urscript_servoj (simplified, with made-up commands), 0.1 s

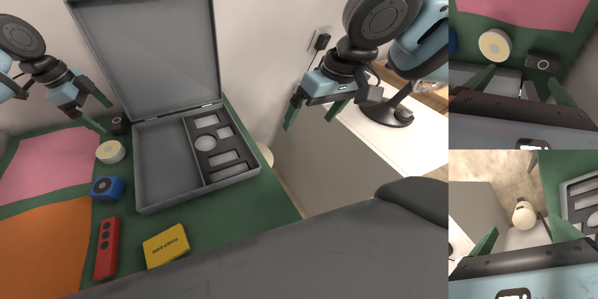R joints 139 64 -91 122 102 -97 58, 431 -297 144, 0 0 -100, 0 100 0, 110. L joints 123 33 -82 64 97 -91 -59, 650 235 95, -1 -22 -98, 100 -1 -1, 110. Torso joints 308. Base. Camera 215 -19 418, 56 -15 -81, -27 -96 0
right: servoj([2.4176, 1.1257, -1.5831, 2.1257, 1.7835, -1.7012, 1.0132])
right: rq_move(0)
left: servoj([2.1451, 0.5833, -1.4287, 1.1247, 1.6976, -1.5864, -1.0255])
left: rq_move(0)
set_torso([0.308])
set_base([0.000, 0.000, 0.0000])

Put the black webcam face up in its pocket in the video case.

left: servoj([2.1510, 0.4595, -1.4236, 0.8618, 1.6717, -1.5971, -1.1721])
set_base([0.000, 0.000, 0.0003])
